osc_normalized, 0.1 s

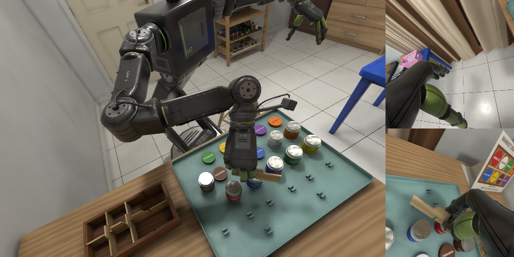R 511 -335 112, 1 -2 -100, 47 -88 2, 1, tips 15 38 124, 24 54 125, 7 53 125, -10 42 58, -22 41 53. L 437 280 209, 0 0 -100, -100 0 0, 96, tips 15 12 123, 21 -106 124, 4 -106 125, -13 -107 122, -28 -104 102. Base. Camera 607 -566 570, -52 45 -73, 77 62 -17

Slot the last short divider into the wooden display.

[-0.102, -0.109, -0.005, -0.005, 0.003, -0.114, 0.99, 0.000, 0.000, 0.000, 0.000, 0.000, 0.000, 0.000, 0.000, 0.000, 0.000, 0.000, 0.000, 0.000, 0.000, 0.000, 0.000, 0.000, 0.000, 0.000, 0.000, 0.000, -1.00, 0.000, 0.000, 0.000, 0.000, 0.000, 0.000, 0.000, 0.000, 0.000, 0.000, 0.000, 0.000, 0.000, 0.000, 0.000, 0.000, 0.000, 0.000]
